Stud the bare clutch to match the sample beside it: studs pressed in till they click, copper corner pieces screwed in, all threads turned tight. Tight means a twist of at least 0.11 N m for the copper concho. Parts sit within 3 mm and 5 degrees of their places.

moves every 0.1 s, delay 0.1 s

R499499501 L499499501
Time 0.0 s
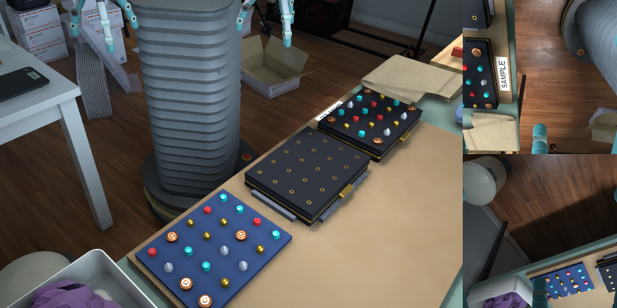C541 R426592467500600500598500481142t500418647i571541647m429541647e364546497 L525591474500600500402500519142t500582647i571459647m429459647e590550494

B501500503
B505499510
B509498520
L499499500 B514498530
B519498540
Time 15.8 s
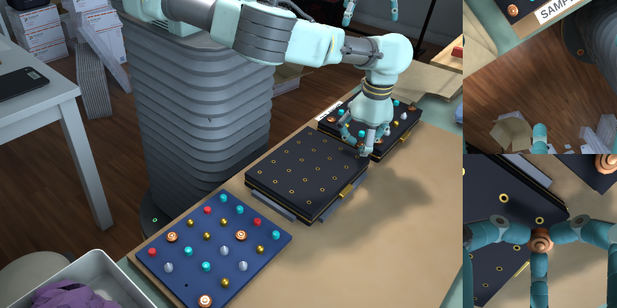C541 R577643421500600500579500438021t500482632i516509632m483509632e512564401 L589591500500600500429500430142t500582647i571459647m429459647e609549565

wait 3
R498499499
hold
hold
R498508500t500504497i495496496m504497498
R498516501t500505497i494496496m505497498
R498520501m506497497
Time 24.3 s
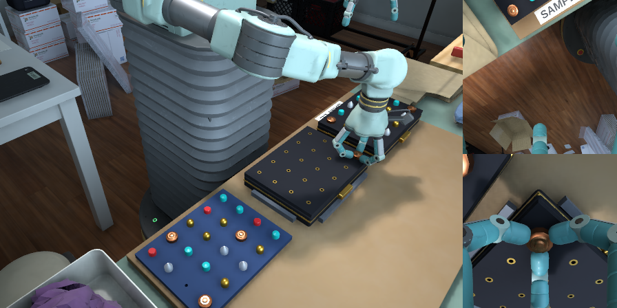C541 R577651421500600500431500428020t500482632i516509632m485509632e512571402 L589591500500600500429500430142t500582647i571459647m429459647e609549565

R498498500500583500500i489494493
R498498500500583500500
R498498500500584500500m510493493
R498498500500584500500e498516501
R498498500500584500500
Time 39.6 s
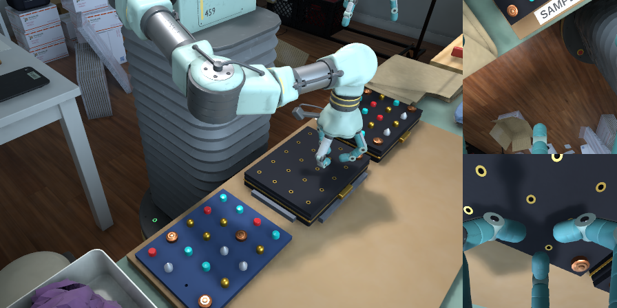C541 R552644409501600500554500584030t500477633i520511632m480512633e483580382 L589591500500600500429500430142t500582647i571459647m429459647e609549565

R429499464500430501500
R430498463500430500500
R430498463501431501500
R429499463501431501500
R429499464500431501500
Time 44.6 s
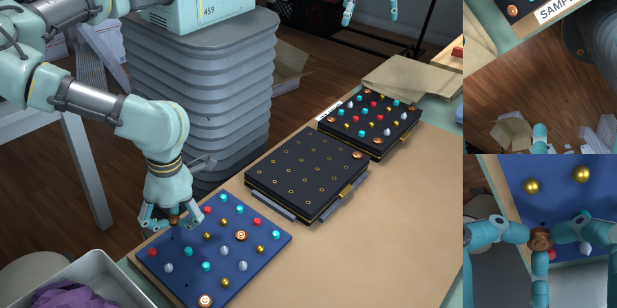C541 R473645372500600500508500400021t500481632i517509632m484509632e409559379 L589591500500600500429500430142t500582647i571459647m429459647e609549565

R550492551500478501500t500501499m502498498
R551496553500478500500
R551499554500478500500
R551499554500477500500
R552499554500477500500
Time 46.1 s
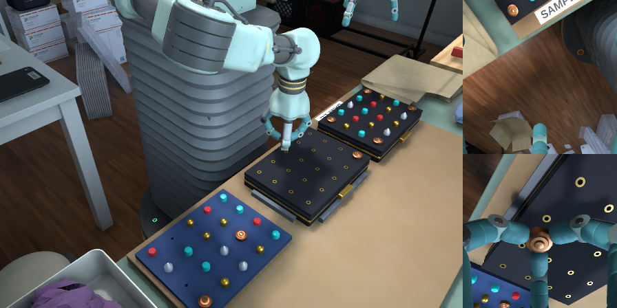C541 R536643430500600499584500445021t500480632i516509632m484508632e493557386 L589591500500600500429500430142t500582647i571459647m429459647e609549565

R534499536501478500500
R529499530500478499500
R524499525500478499500
R518500519500478499500
R513500515500479499500
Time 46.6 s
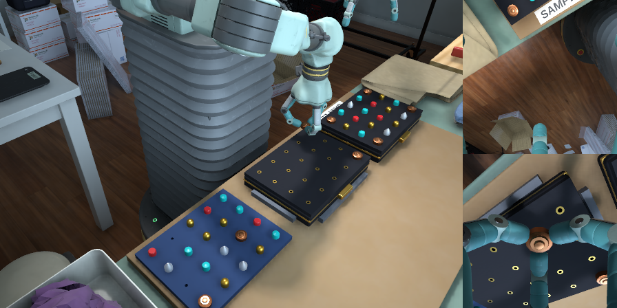C541 R549643443500600500596500473021t500480632i516509632m484508632e506556396 L589591500500600500429500430142t500582647i571459647m429459647e609549565

R507500509500484499500
hold
R500499502
hold
hold
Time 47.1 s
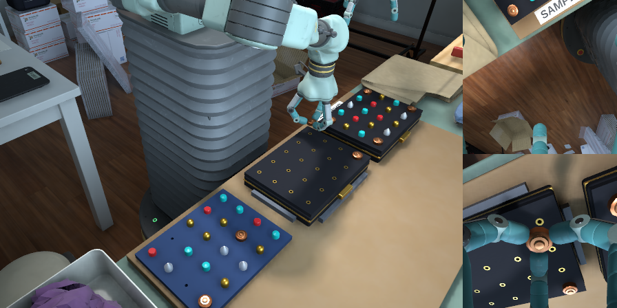C541 R552643446500600500599500490021t500480632i516509632m484508632e509556398 L589591500500600500429500430142t500582647i571459647m429459647e609549565

R499507500t500503499i496497497m503498499
R500515499t500504498i494495495m505497497
R499519499t500505498m506497497
R500517499
R499512500
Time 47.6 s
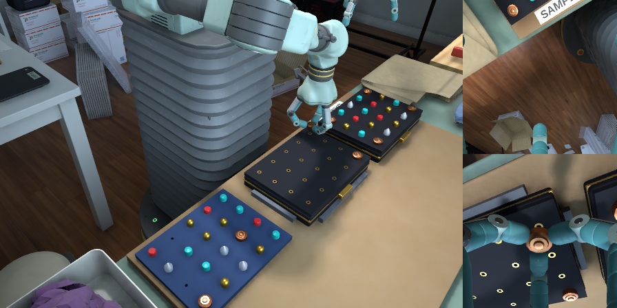C541 R553648445501600500599499490020t500481632i516508631m484508632e509559399 L589591500500600500429500430142t500582647i571459647m429459647e609549565

R499508500
R498504500500500500500
hold
hold
hold
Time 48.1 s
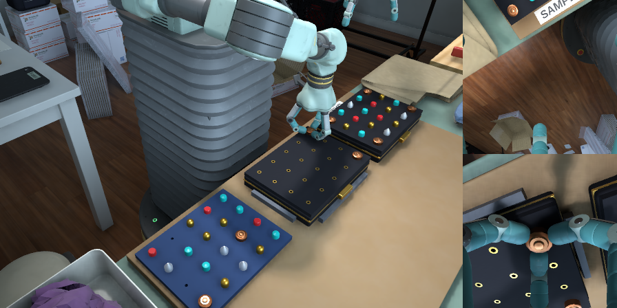C541 R553651445500600500599500489020t500481632i516508631m484508632e509561399 L589591500500600500429500430142t500582647i571459647m429459647e609549565

hold
R499499500500524500500t500507496i491495494m508495495
R499499500500549500500t500508496i490494494m509494494
R499499500500569500500
R498499500500577500500t500507497i492495495m508495495
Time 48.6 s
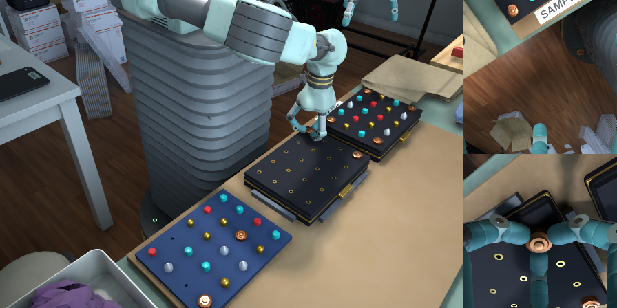C541 R553651445500600500588500453020t500481632i516508631m484508632e509564398 L589591500500600500429500430142t500582647i571459647m429459647e609549565

R498499500500580500500t500506497m507496496e492526494
R498499500500581500500t500507496m509495495
R498499500500581500500i490494494m510494494
R498499500500581500500
R498499500499581500500
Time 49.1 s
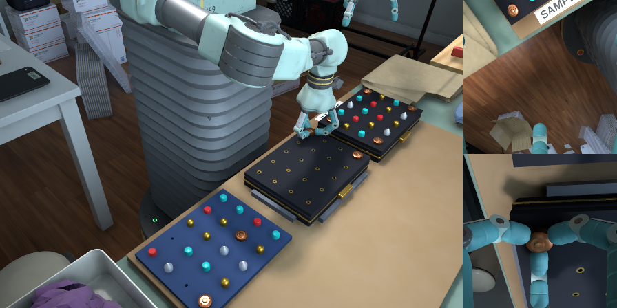C541 R552651445500600500500500400019t500481632i516508631m485508632e505573396 L589591500500600500429500430142t500582647i571459647m429459647e609549565

R498499500499582500500m509494494e493528500
R498499501500582500500
R498499501500582500500
R498499501500581500500
R498499501500581500500e493530505
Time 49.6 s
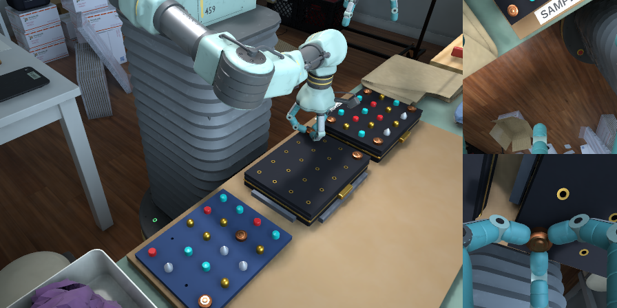C541 R552651445500600500411500454019t500481632i516508631m485508632e503584396 L589591500500600500429500430142t500582647i571459647m429459647e609549565

R498499501500581500500
R498499501500581500500
R498499501500581500500
R499499501500581500500e495531511
R499499501500580500500
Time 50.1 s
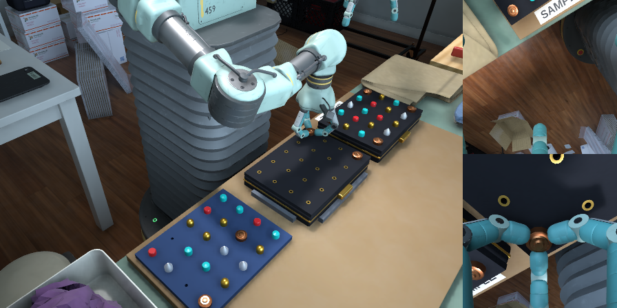C541 R552651446500600500418500558019t500481632i516508631m485508632e500595399 L589591500500600500429500430142t500582647i571459647m429459647e609549565

R499499501500579500500
R499499501500578500500e498515508
R499499501500578500500e500506504
R500499501500577500500e501501502
R500499500500577500500e501500501
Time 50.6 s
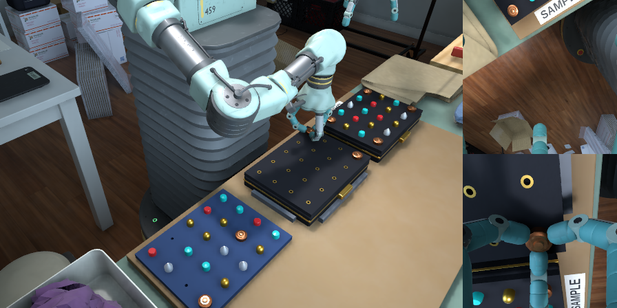C541 R552651446500600500511500599019t500481632i516507631m485507632e499601401 L589591500500600500429500430142t500582647i571459647m429459647e609549565

R499498500500561500500e502498501
R499499500500538500500
R499499500500518500500
Ri491495494
Ri491496494m508495494
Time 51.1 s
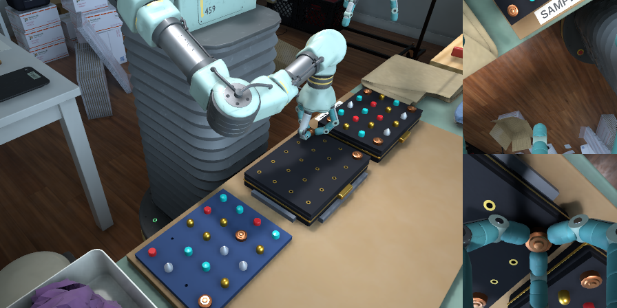C541 R553651446500600500560500580019t500481632i516508631m485507632e499601401 L589591500500600500429500430142t500582647i571459647m429459647e609549565

Rt500506497i493497496m506496496
Rt500505497i494497497m505496497
R499498501500498500500t500502499i497499499m502498499
R499498501500495500500t500499500i500499500m501500500e502494498
R499498500500481500500t500498500i501501500m499501500e505479492
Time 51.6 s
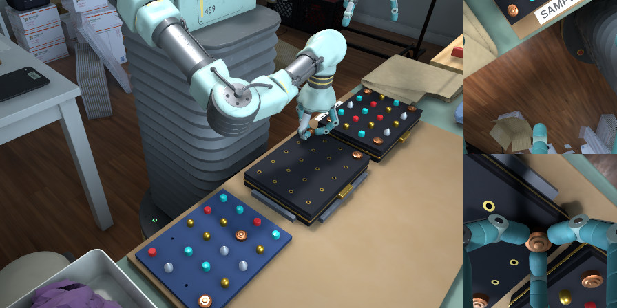C541 R553651446500600500559500581021t500480632i516508632m484507632e499601401 L589591500500600500429500430142t500582647i571459647m429459647e609549565

R498499499500462500500t500498500i503501500m498502500e508462486
R498499499500444500500t500497499i503502499m497502499
R498499499500433500500
R498498499501428500500t500499500i502501500m498501500
R498498499501426500500i501501501m498502501
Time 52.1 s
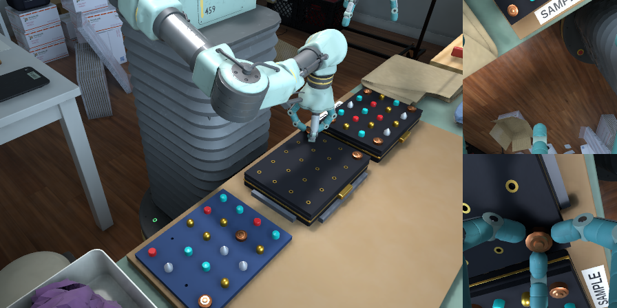C541 R552651446500600500494500600028t500476632i519510631m481510632e502587397 L589591500500600500429500430142t500582647i571459647m429459647e609549565

R498498500500425500500i501502501
R499499500500424500500
R499499500500424500500m500501500
R499499500500424500500
R499498500501424500500
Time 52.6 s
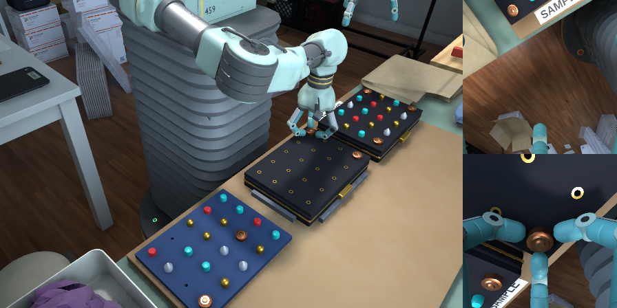C541 R552651445500600500412500547030t500477632i520511632m480511633e505576396 L589591500500600500429500430142t500582647i571459647m429459647e609549565

R498498500500424500500
R499498500500424500500e506482503
R499499500500424500500
R499499500501424500500
R498499500501424500500
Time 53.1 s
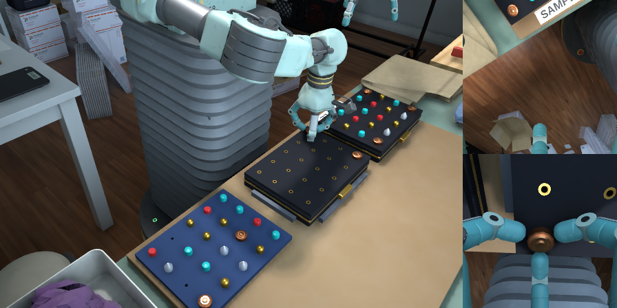C541 R552651445499600500414499449030t500477632i520511632m480512633e507568397 L589591500500600500429500430142t500582647i571459647m429459647e609549565

R498499500501424500500
R498498500500424500500
R499498500500424499500
R499498500500424499500
R499499500500424500500
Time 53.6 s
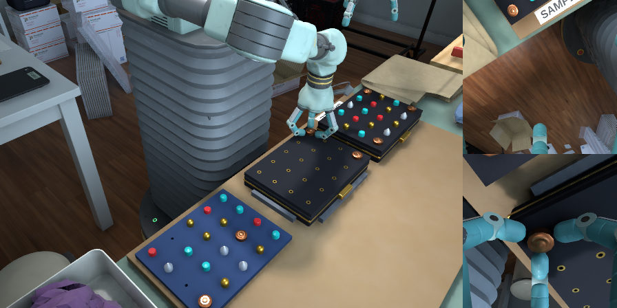C541 R552651445500600500499500400030t500477632i520511632m480512633e510560399 L589591500500600500429500430142t500582647i571459647m429459647e609549565

R499499500500425500500t500502500i499500500m501499500
R499499500500440500500t500505500i496498500m504498500
R499499499500462500500
R498499500t500504500m504498500
Rt500503500i496498500m501500500
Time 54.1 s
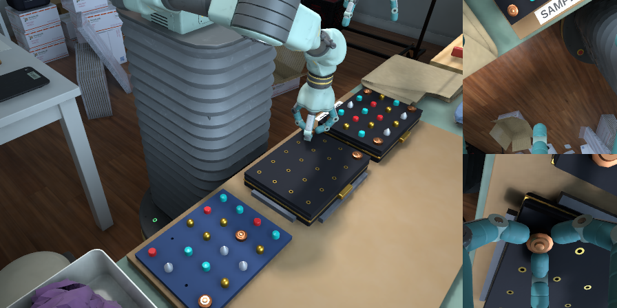C541 R552651445500600500566500425023t500481632i517510632m483510633e512555401 L589591500500600500429500430142t500582647i571459647m429459647e609549565

Rt500499500i500499500m501499499
Rt500502498i495497497m506497496
Rt500504496i492495494m509495494
R499499500500501500500t500505497
R499498500500518500500t500505498i492496496
R498498500500542500500t500505498i493496496m508496496
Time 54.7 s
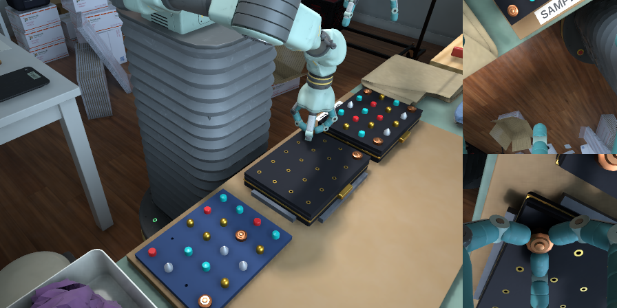C541 R552651445500600500566500425020t500482631i515509631m484509632e512555401 L589591500500600500429500430142t500582647i571459647m429459647e609549565

R498498500500564500500
R498498500500576500500
R499498500500581500500t500505497i491496495m508494495
R499498501500583499500t500506496i490495494m509494494
R499499501499583499500t500507496i489495493m510493493
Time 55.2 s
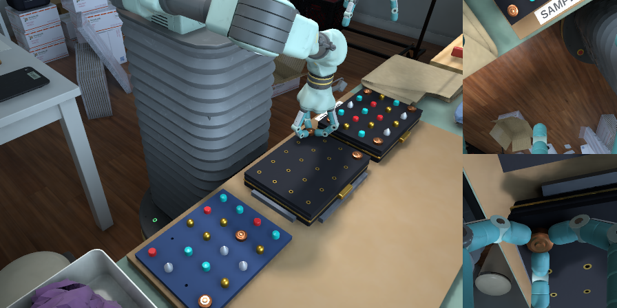C541 R552651445499600500486500401020t500482632i516508632m485509632e509561399 L589591500500600500429500430142t500582647i571459647m429459647e609549565

R498499501500583500500
R498498500500583500500e492527494
R498498500500584500500
R499498500500584500500
R499498500500584500500
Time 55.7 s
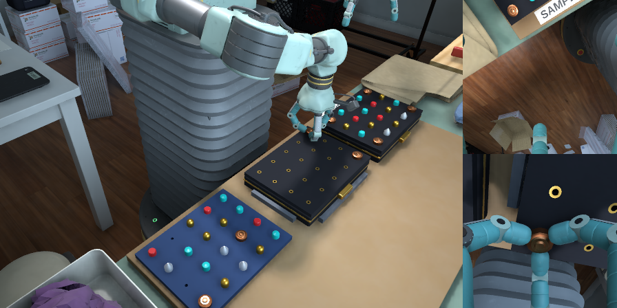C541 R552651445500600500405500470019t500482632i516509632m485509632e506571396 L589591500500600500429500430142t500582647i571459647m429459647e609549565

R499498500500583500500
R499498500499583500500
R499498500499583500500
R498498500500583500500
R498498500500583500500
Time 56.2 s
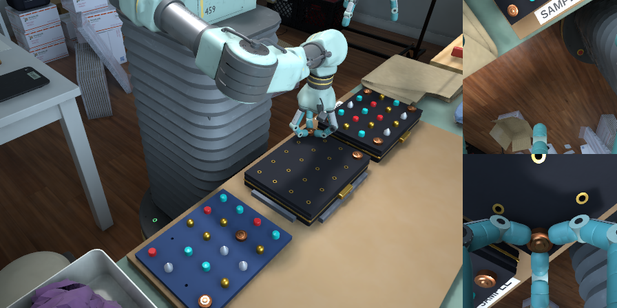C541 R552651445500600500431500573019t500482632i516509632m485509632e503582396 L589591500500600500429500430142t500582647i571459647m429459647e609549565

R498498500500584500500
R499498500500584500500
R499499500500583500500
R499499500500583500500e493532509
R498499500500582500500
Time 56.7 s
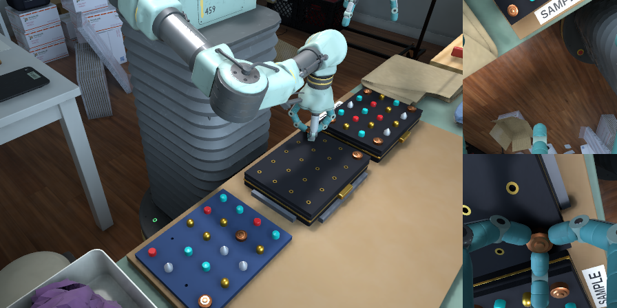C541 R552651445500600500536500593019t500482632i516509632m485509632e500593398 L589591500500600500429500430142t500582647i571459647m429459647e609549565

R498498500500566500500
R498498500500541500500
Rm509493494
Rt500504497i492497495m506495496
R499498500
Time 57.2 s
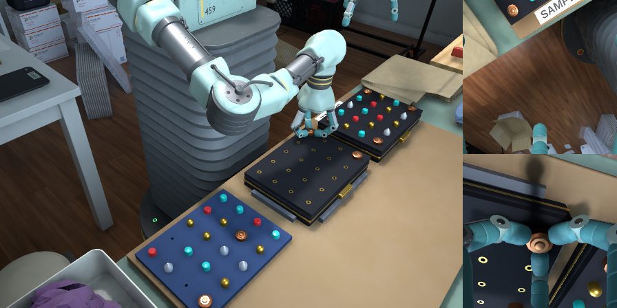C541 R552651445500600500587500550019t500482632i516509632m485509632e499599400 L589591500500600500429500430142t500582647i571459647m429459647e609549565

hold
Rt500504498i493497496
R499498500500499500500t500502499i497498498m503498498
R499498500500496500500t500499500i501500500m500501500
R499498500500480500500t500498500i501501500m499501500
R499499500500458500500t500497500i502502500m498502500e505479493
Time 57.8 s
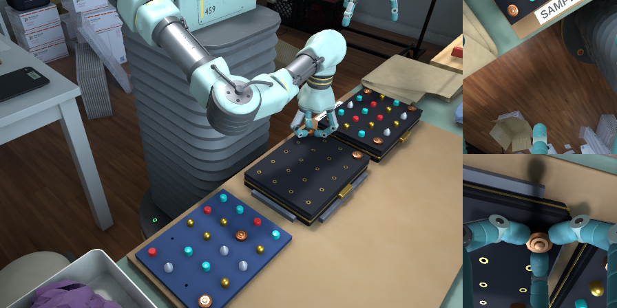C541 R552651445500600500586500551022t500481632i517509632m484509632e499599400 L589591500500600500429500430142t500582647i571459647m429459647e609549565

R499499500500439500500t500497500i503502500m497502500
R499499500500427500500
R498499500500421500500
R498499500500418500500
R498498500500417500500
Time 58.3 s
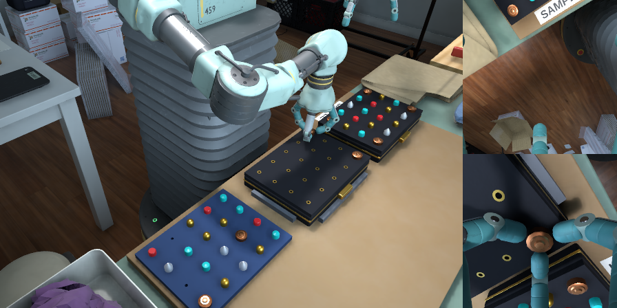C541 R552651445500600500518500598029t500477632i520511632m481511633e502587397 L589591500500600500429500430142t500582647i571459647m429459647e609549565

R499498500501417500500m499500500
R499498500501417500500
R499499500501417500500
R499499500500417500500
R498499500500417500500
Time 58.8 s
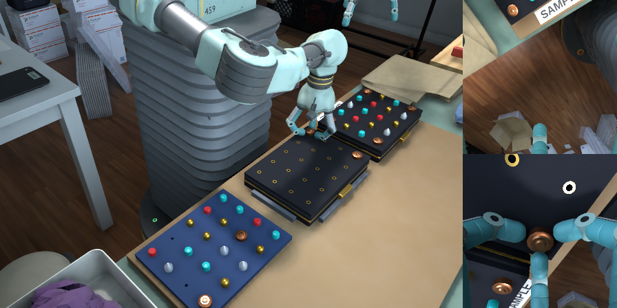C541 R552651446499600500419499559030t500477632i520511632m480511633e505576396 L589591500500600500429500430142t500582647i571459647m429459647e609549565

R498498500500418500500
R498498500500419500500
R499498500500420500500e505483503
R499499499500419500500
R499499500501418500500
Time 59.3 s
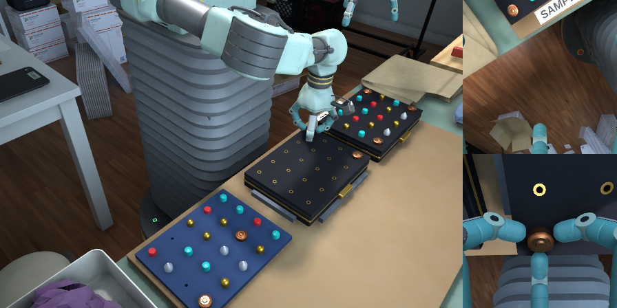C541 R552651446499600500411499455030t500477632i520511632m480511633e508567398 L589591500500600500429500430142t500582647i571459647m429459647e609549565

R499499500501417500500
R498499500501417500500
R498498500500417500500
R498498500500417500500
R499499500500417500500t500501500i499500500m501500500
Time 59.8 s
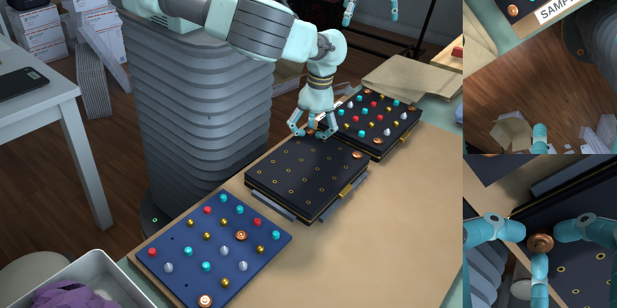C541 R552651445500600500501500400030t500477632i520511632m480511633e511559400 L589591500500600500429500430142t500582647i571459647m429459647e609549565

R499499500500432500500t500505500i496498500m505498500
R499499499500456500500
Ri496498500m504498500
Rt500499500i496498500m500499500
Rt500500499i498499499m503498498
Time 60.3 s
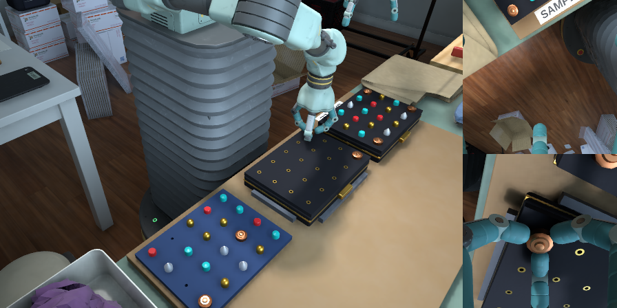C541 R552651445500600499566500425022t500481633i516510633m483510633e512555402 L589591500500600500429500430142t500582647i571459647m429459647e609549565

Rt500504497i495496496m507496495
Rt500506496i493495494m509496494
Rt500506497i493496495
R498498501500516499500t500505498m508496496
R498498501500540499500
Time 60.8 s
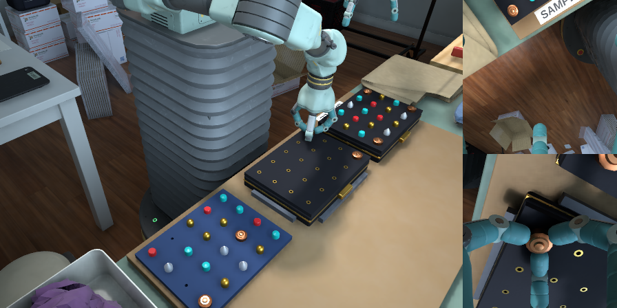C541 R552651445500600499565500424020t500482631i515509632m484509632e512555402 L589591500500600500429500430142t500582647i571459647m429459647e609549565

R499498501500562500500m507496496
R499498500500575500500
R499498500500581500500
R499498500500583499500t500505497i492495495m508495495
R499498500500583499500t500506497i491495494m509494494
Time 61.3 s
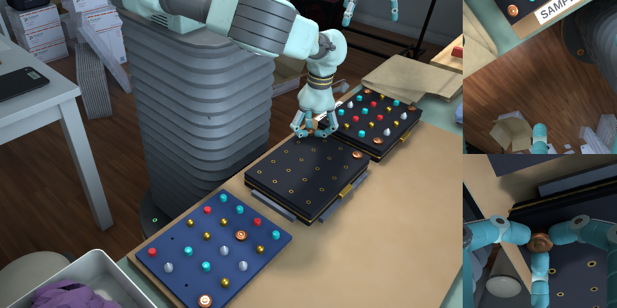C541 R552651445499600500477500403020t500482632i516509632m485509632e510561399 L589591500500600500429500430142t500582647i571459647m429459647e609549565

R499498500500583499500t500507496i490494493m510493493
R498498500500583500500
R498499500500583500500i489495493
R498498500500583500500
R499498500500584500500
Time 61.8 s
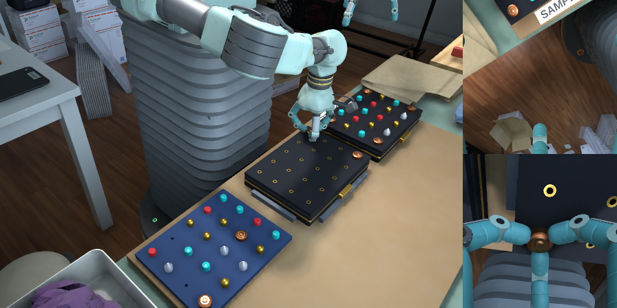C541 R552651445500600500402500478019t500482632i516508632m485509632e507570397 L589591500500600500429500430142t500582647i571459647m429459647e609549565

R499498500500584500500
R499498500500584500500
R499498500500583500500
R498498500500583500500e492531501
R498498500500583500500
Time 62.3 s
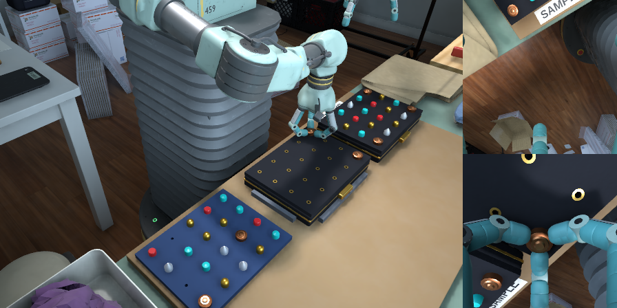C541 R552651446500600500438500579019t500482632i515508632m485509632e504580396 L589591500500600500429500430142t500582647i571459647m429459647e609549565

R498499500500583500500
R499498500500583500500
R498498500500583500500
R499498500500584500500
R498499500500583500500
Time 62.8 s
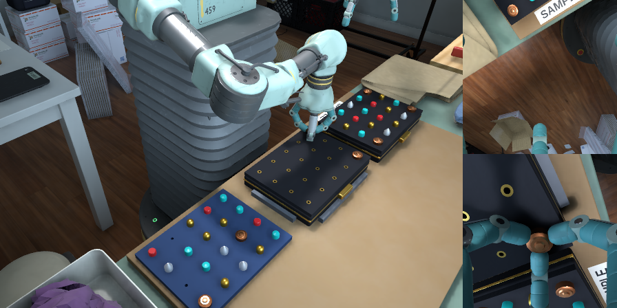C541 R552651445500600500544500590019t500482632i516508632m485509632e500592398 L589591500500600500429500430142t500582647i571459647m429459647e609549565

R499499500500568500500
R499498500500544500500
R499498500
Rt500504497i493496495m506496496
hold
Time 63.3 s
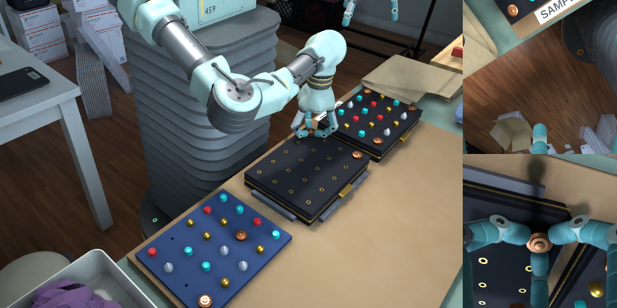C541 R552651445500600500587500549019t500482632i516508632m485509632e499598400 L589591500500600500429500430142t500582647i571459647m429459647e609549565

hold
R498498500500499500500i493497496
R498498500500497500500t500502499i497498498m503498498
R498497500500492500500t500499500i500500501m500500501
R499498500500474500500t500498500i501501500m499501500
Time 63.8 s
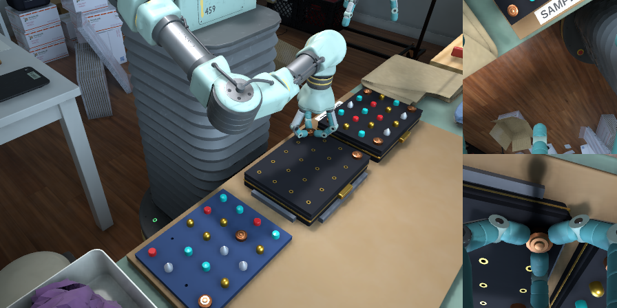C541 R552651445500600500586500551021t500481632i516508632m484509632e499598400 L589591500500600500429500430142t500582647i571459647m429459647e609549565

R499498500500453500500t500497500i502501500m498501500
R499499500500435500500t500497500i503501499m497502499
R499499500500425500500
R499499500500421500500t500499500i502501500
R498499500500419500500i501501500
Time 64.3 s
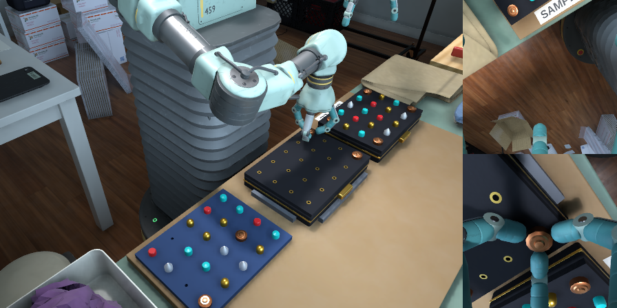C541 R552651445500600500524500597028t500477632i519510632m481511632e501589397 L589591500500600500429500430142t500582647i571459647m429459647e609549565

R498498500501418500500i501501500m499501500
R498498500501418500500
R499498500500418500500t500500501i501501501
R499499500500418500500e507476500
R499499500500418500500
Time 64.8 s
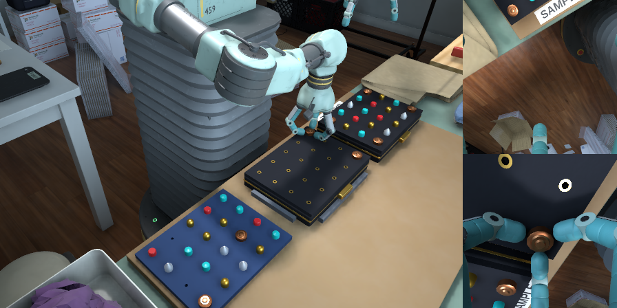C541 R552651446500600500424500565030t500477633i520511633m480512632e504578396 L589591500500600500429500430142t500582647i571459647m429459647e609549565

R499499500500418500500
R499499500500417500500
R499499500500417500500
R498498499500417500500
R498498499500418500500
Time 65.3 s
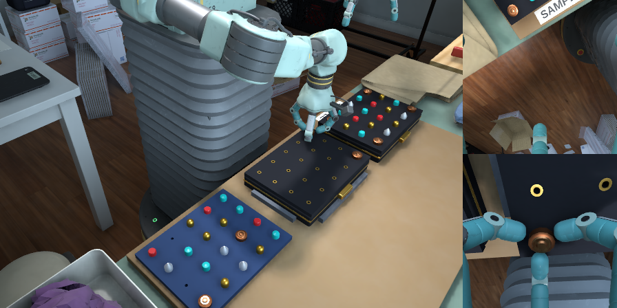C541 R552651446500600500408499460030t500477633i520511633m480512632e508568397 L589591500500600500429500430142t500582647i571459647m429459647e609549565

R498499500501418500500
R499499500501418500500
R499499500500418500500
R499499500500422500500t500504500i496498500m503498501
R499499500500442500500t500505500i495498500m504498501
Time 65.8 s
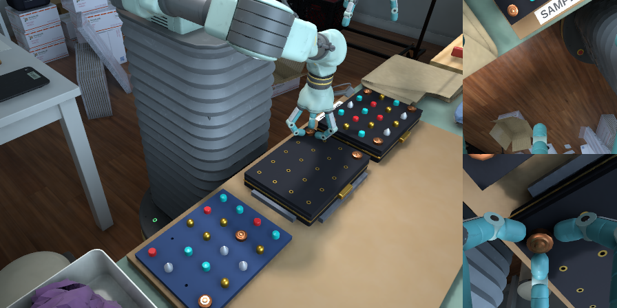C541 R552651445500600500494500400029t500478633i520511633m480511632e510559400 L589591500500600500429500430142t500582647i571459647m429459647e609549565

R499499500500466500500t500505500i495498500
Rt500504500i495497500m505497500
Rt500499500i498498500m500500499
Rt500502498i496497497m505498497
Rt500505495i492495493m510496493
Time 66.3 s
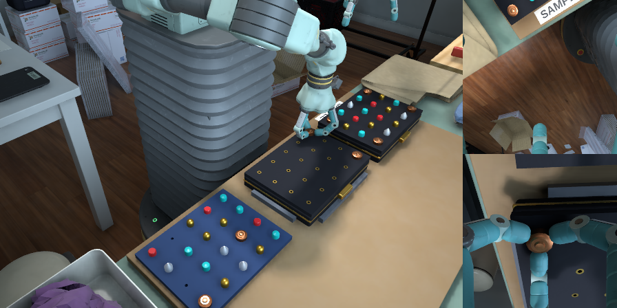C541 R552651445500600500524500403022t500481633i515509633m482509633e511557401 L589591500500600500429500430142t500582647i571459647m429459647e609549565

Rt500506496i492495494m510496494
R498498500500504500500i493496495m509496495
R498498500500524500500
R499498500500548500500
R499498500500567500500m508496496
